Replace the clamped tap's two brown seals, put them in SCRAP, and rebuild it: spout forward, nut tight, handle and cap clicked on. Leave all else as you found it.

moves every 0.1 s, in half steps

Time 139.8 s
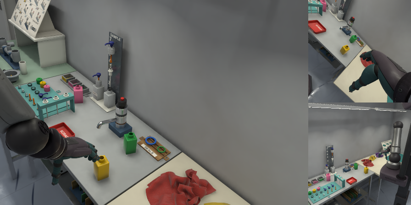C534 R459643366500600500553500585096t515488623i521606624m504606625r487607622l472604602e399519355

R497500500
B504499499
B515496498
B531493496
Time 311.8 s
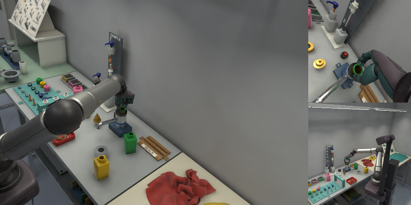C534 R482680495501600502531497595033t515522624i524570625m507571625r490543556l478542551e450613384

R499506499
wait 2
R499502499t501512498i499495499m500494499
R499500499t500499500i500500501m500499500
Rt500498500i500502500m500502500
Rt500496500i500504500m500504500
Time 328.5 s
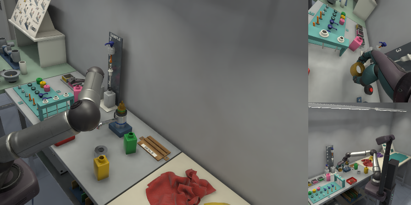C534 R440684514500600500464500593043t515517624i524575625m507576625r490541556l478541551e460626402

R579410463500450500500r499502499l500501499
R583416461499448501500
R587422459499448501500
R590428459499448501500e511532536
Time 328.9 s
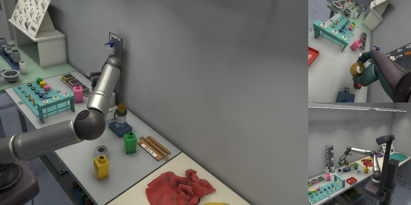C534 R453670508500600500439500579043t515517624i524575625m507576625r490543556l478542550e464633402

R592434456500450500500e506526545
R596442455499450499500e499520558
R599452454499450499500
R599462454499452499500
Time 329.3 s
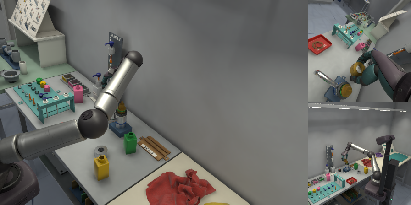C534 R469660501500600501419499559043t515517624i524575625m507576625r490543556l478542550e465637409

R585484461499458499500
R562512469499466499500
R536542481499478499500
R518566489
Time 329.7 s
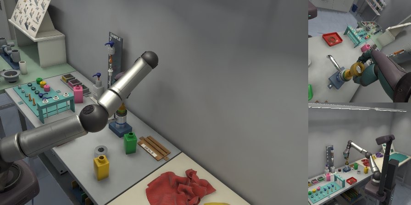C534 R481661496499600501409499541043t515517624i524575625m507576625r490543556l478542550e464639418

R507570495
R500560497499498499500
R499542499e511526491
hold
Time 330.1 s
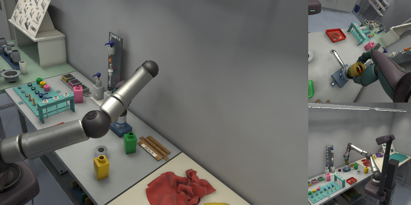C534 R482671495500600500408500539043t515517624i524575625m507576625r490543556l478542550e466643415

hold
hold
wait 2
R499502499
R497506497
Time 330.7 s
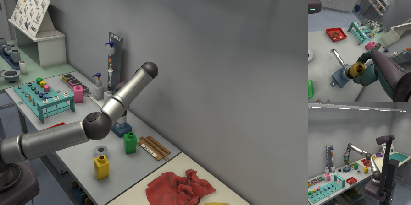C534 R482672495500600500408500539043t515517624i524575625m507576625r490543556l478542550e467644415

R497510497
R499512499t503518497
R499512499
R499512499
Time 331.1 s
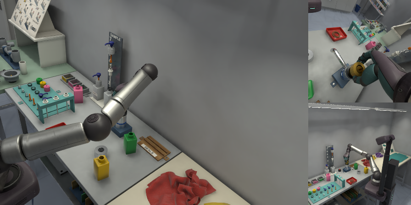C534 R482675495500600500408500539043t515517624i524575625m507576625r490543556l478542550e467645414

R497512497
R499514499
R499512499
R499512499
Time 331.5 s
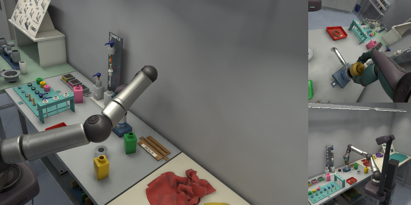C534 R482677495500600500408500539043t516517624i524575625m507575625r490543556l478542550e468646413

R499512499
R499512499
hold
hold
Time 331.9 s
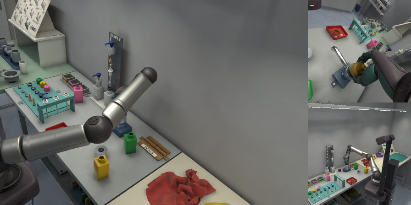C534 R482679496500600500408500539043t516517624i524575625m507576625r490543556l478542550e468647413

R499498499
hold
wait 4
R497500497500522500500t501517497i498490498
R499500499500546500500
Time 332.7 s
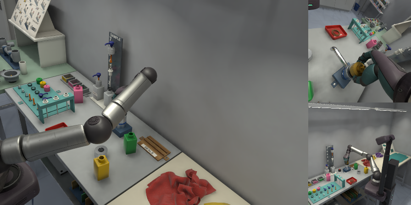C534 R482679496500600500409500541043t516517624i524575625m507576625r490543556l478542550e468647413

R499500499500584500500
R499500499501614499500t501516497i499491498e501462372
R499500499501636499500m500493499
R499500499503644500500t501515498
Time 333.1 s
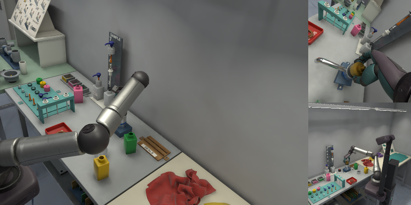C534 R482679496501600498452502588043t515517624i524575625m507576625r490543556l478542550e468641395

R499500499503644500500e432376408
R499500499503642500500
R499502499503640500500
R497502497501638499500e356328548
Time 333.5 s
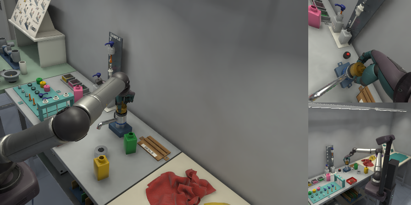C534 R482679496499600499529501596043t514517624i524574625m507576625r490543556l478542550e455619384

R497502497501636499500
R498502496501634499500e363386606
R498500496501636499500t504515498i498492499
R498500496500642497500e428468615
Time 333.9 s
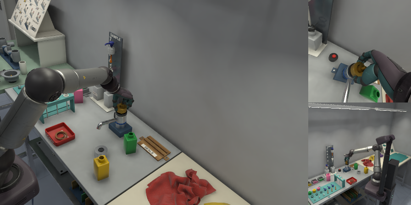C534 R482679496498600500587502550043t514518624i524575625m507576625r490543556l478542550e433598399

R500498497500646497500
R500500497498648496500
R497500497498648496500e512546625
R497500497497648497500
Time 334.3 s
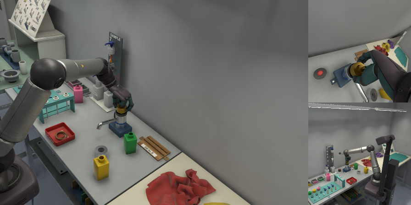C534 R482679496499600501598501480043t515517625i524575625m507576625r490543556l478542550e429599418

R497500497497636497500t501507499i499496499m500496499
R496500499497612500500t500501500i500501500m500500499
R496500499497566500500t500498500i500503500m500502500
R496500499497512500500t500496500i500504500m500504500e506512514
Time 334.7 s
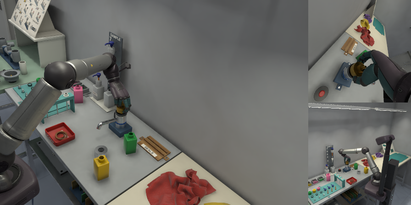C534 R482679496500600500564500423047t515515625i524577625m507578625r490543556l478542550e432609433

R497500497499454499500t500494500i500506500m500506500r500499502l500499501
R497500497500406500500t500496500i500505500r501497503l501498505
R499498499500376500500i500503500r500498506l500498504e478438398
R497496497500360500500m499500500r500499504l501498506
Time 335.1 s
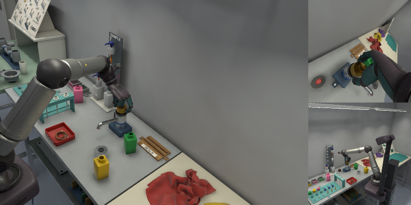C534 R482679496500600500593500463057t515511625i524583625m507583625r490540560l478540555e430603425

R499498499500354500500m500499500l500500503
R497498497500352500500r500501504l500501503e496466381
R497498497501356499500t500501500l501500502
R499498499503362500500r500500502l501499502e551516385
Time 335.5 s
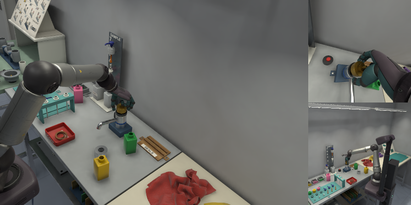C534 R482680495499600499591502542056t515511625i524583625m507582625r490541564l478540558e429596406

R499496499503368500500r500500502
R501496499503370500500r500499501e624592388
R504492498506370500500
R504492498504368501500r500499501
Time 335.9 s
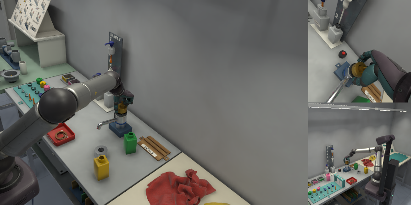C534 R481680496500600498547502588056t515511625i524583625m507582625r490540565l479539559e445607389

R505492497504364501500r500500501e637678463
R503494497503360503500e617676513
R503498497503356503500t500503500i500496500m500497500
R500500497503354503500t500505500i500495500m500495500
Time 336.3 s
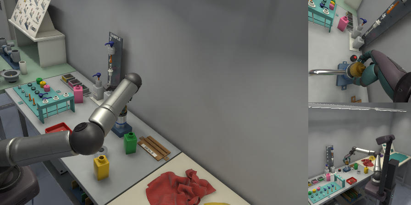C534 R482679496501600499473501596055t515512625i524582625m507582625r490540566l479539559e465634387

R499502499501354501500i500495500
R496500499500372503500t500504500i500495500m500495500e510562640
R496500499499398501500t500504500i500500501m500495500
R497500497499450501500t500501500i499500500m500499500
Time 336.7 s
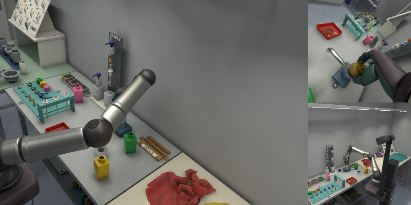C534 R482679496500600501415500553046t515515625i524577626m507576625r490540566l479539559e469646407

R497498497499504501500t500507499i500498499m500498499r500500499l500500499
R497498497500562500500t500513498i500494499m500496499r500500497l501500497
R497498497499606499500t501515497i500493499m500494498e500464382
R497498497500632500500r500500497
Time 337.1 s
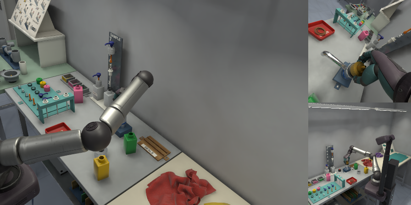C534 R482679495501600499433501574044t514518624i524577625m507576625r490540564l479539557e469644401

R497498500500644500500t503515497i499492499m499492498r500500497l501500497
R497498500503646500500e436378403
R496498499503644500500r500500497
R496498499503640500500r500500497l500500498
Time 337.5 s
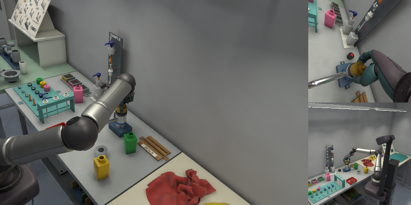C534 R482679496500600499507501600043t514517624i524576625m506576625r490540560l479539554e461627384

R496500499501638499500e357326544
R496500499501636499500
R496498499501636499500t504515498r500501498l500501499
R499496499501638499500e379418615
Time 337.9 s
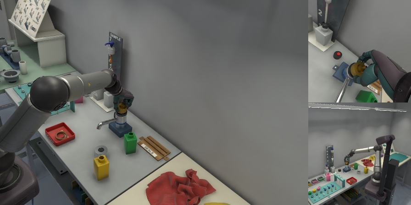C534 R482680496499600499573502568043t514518624i524576625m506576625r490540558l479540552e438601394

R499496499503642497500
R499496499501646496500r499501499l500501499e459494616
R499496499501648496500
R499496499500648497500
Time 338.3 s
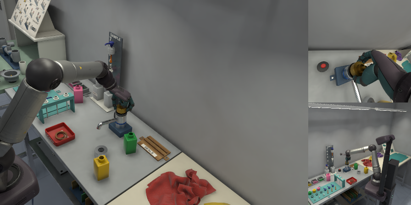C534 R482680496499600501600501495043t515517624i524576625m506576625r490541557l478541551e428597412

R499496499499648499500r500502499l500501499e522560623
R497496500497640497500t501509499i499495500m500496500r500501499l500501500
R497496500497616497500t500502500i500499500m500499500r500499500l500500501
R496496499497586497500t500499500i500502500m500502500r500499501l500499501
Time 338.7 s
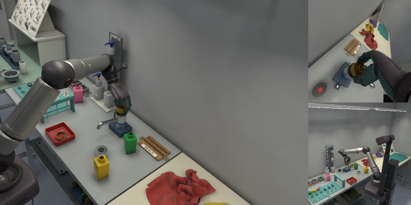C534 R482680496500600500570500429045t514516624i524577626m506577625r490541557l478541551e431606431

R497498497499550499500t501496500i500504500m500504500
Rt501494500i500505500m500505500r500500501l501499501
Ri500505500m500505500r500499504l501499504
R499498499t500497500i500502500m500502500l501499503
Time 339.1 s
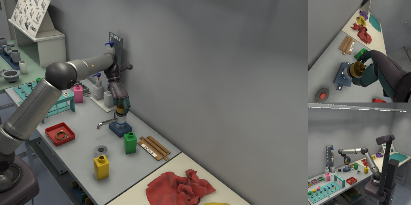C534 R482679496500600500559500419056t515511624i524583626m506582625r490541559l478540554e432610436

hold
Rr500501504l500500502
R500498497500484500500t500501500
R501498499500460500500r500501503e498478469
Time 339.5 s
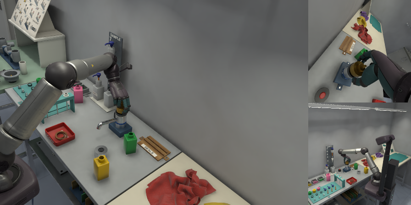C534 R482680496500600500562500421056t515511624i524582626m506582625r490541564l478540557e432610435

R500498497501424501500r500500502l500500502
R500498497501392501500
R500498497500368500500e477436394
R499498499501358499500r500499501l501500501
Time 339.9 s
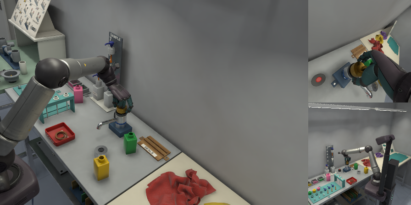C534 R482680496499600500591501459056t515511624i524582626m506582625r490541565l478540558e430602424

R497498497501354499500l501500501
R497498497501354499500e500472382
R497498497500358500500
R499498499501364501500e564526386
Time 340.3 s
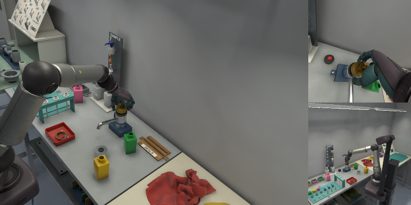C534 R482680496499600499592501539056t515511624i524582626m506582625r490540566l479539559e429596405

R501498499503368500500
R501496499504370501500e629600387
R504492498506370500500
R505492497504368501500e649670429
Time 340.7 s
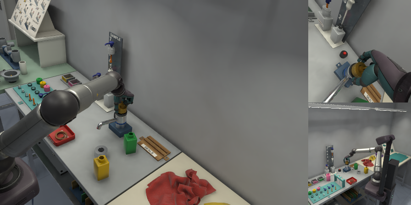C534 R481680496500600498542502591056t515511624i524582626m506582625r490540566l479539559e446608388

R505492497504364501500e633680474
R504496496503360503500e611672526
R501498496503356503500t500505500i500495500m501495500
R500500497501352501500
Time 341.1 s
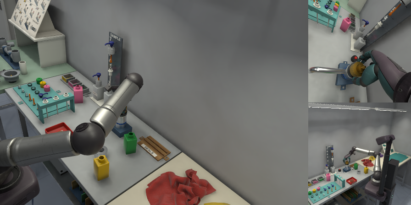C534 R482679496501600499458501591051t515514625i524580626m506579625r490540566l479539559e465635388

R497502497500356503500t500505500i500495500m500495500
R496502499500378503500t500504500i500495500m499500500e507556637
R496500499500412503500t500504500i500499500
R496500499499468501500t500502500i500499500m500498500
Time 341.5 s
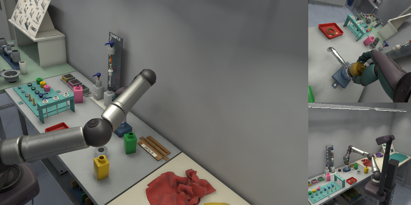C534 R482679496500600501412500547047t516516625i524577626m506578625r490540566l479539559e468646408

R497498497499522501500t499508499i499497499m501495499r500500498l500500499
R497500497497576500500t500513498i499493499m500493499r500500497l500500497e505478413
R499498499499614499500t500515497
R499498499500636500500t502515497i499493499m500492498r500500497
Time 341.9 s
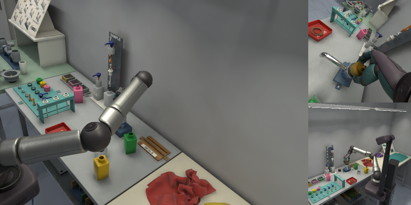C534 R482679495501600499437501578044t515517624i524576625m506577625r490540563l479540556e469643399

R497498500503644500500i499492499m500491498r500500497l501501498e455400382
R497498500503644500500l501501498
R496498499503642500500r500500497l501501498
R496500499501640499500t502516497m500492498l500500498e370328513
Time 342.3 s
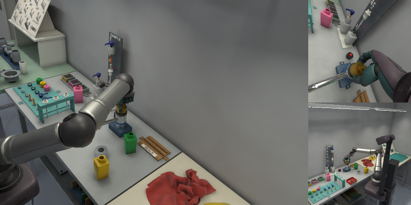C534 R482680496500600499513501599044t515517624i524575625m506576625r490540560l479541554e459624384

R496500499501636499500r500501497l500500498
R497500497501634499500
R497500497501634499500r500501498l500501498e361392612
R500498497501638499500
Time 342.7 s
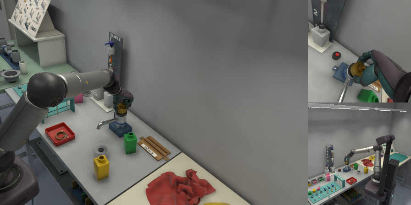C534 R482680496499600500577501564043t515518624i524576625m506577625r490541557l479541552e436599396

R500498497500642497500
R499496499500646497500t504515498m499491498r499501499e470504618
R499496499497648497500
R499498499499648499500
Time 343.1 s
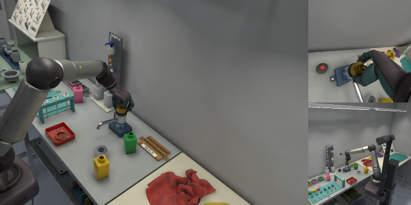C534 R482680496499600501599501488043t517517624i524575625m506575625r490542556l478542551e428597414

R499498499499648499500t502515498i500493499m500493499r500501499e525566626
R496498499497632497500t501507499i500497499m500497499r500501500
R496498499496608499500t500501500i500501500m500501500r500499500
R496498499497560500500t500498500i500503500m500503500r500499500
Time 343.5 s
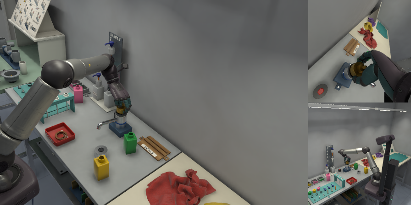C534 R482680496501600501568500427046t516516624i524576625m506577625r490542556l478542551e431607431

R496498499497508500500t501496500i500505500m500504500
R497498497499450501500t500495500i500506500m500505500r500499502l500499501e494474465
R499498499499404501500r500499506l500499503
R499498499500372500500t499498500i500502500l501497504
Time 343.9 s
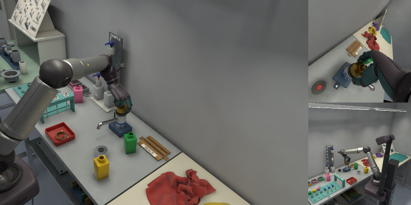C534 R482680496500600500585500447056t516511625i524582625m506582625r490540560l478540553e430605429

R497498497500358500500t499500500l501499505e477440384
R497498497500354500500r500500502
R497498497500352500500r500500502l500500503
R497498497500356500500r500500502e520490387
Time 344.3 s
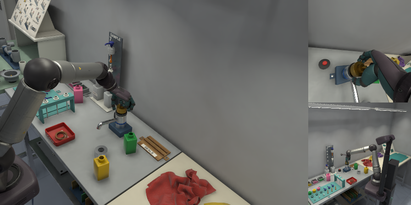C534 R482680496499600499597501526056t515511624i524582625m506582625r490540563l479539558e427596411

R496498499503362500500r500500502l500500502
R499498499503368500500r500500502e594552385
R501496499503370500500
R504492498506370500500
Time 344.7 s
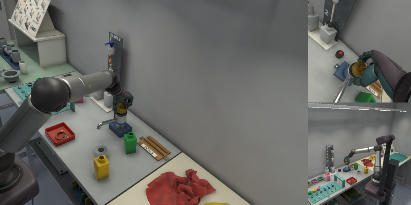C534 R481681496500600497553502585056t515511624i524582625m506582625r490540566l478539559e439602393

R504490498504368501500e650662422
R504492498504364501500e639678463
R503494497503360503500e617676513
R503498497503356503500t500505500i500495500m501496500
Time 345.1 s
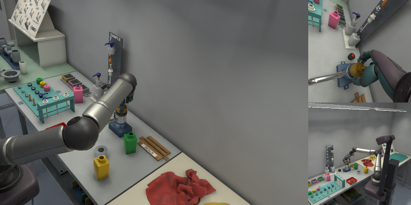C534 R482679496501600499481501598056t515511624i524582625m506582625r490540566l478539559e461627385

R500500497503354503500m501495500
R499502499500354503500t500505500i500495500
R496502499500374503500t500504500i500495500m500495500e511560638
R496500499500400503500t500504500i499500500m499500500
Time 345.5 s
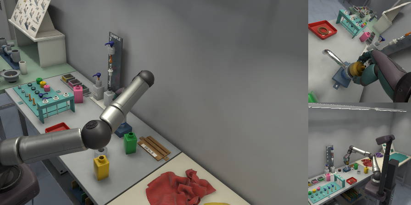C534 R482680496500600500418500557046t515516625i524577625m507577625r490540566l478539559e469644403

R494498498499438501500t500503500i500499500m500499500
Rt500508499i500497500m500498500r500500498l500500499
Rt500513497i500493499m500494498r500500497l501500497
Rt499514497m500494498
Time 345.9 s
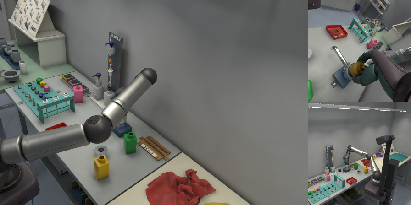C534 R482680495500600500408500540044t516517625i524576625m506577625r490540564l479539558e468646412

Rt499516497i499493499m500492498r500500497
Rm500493499r500500497l501500498
R499498499500508500500l500500498
R499498499500528500500r500500497l500500498
R499498499500560500500l500500498e510490431
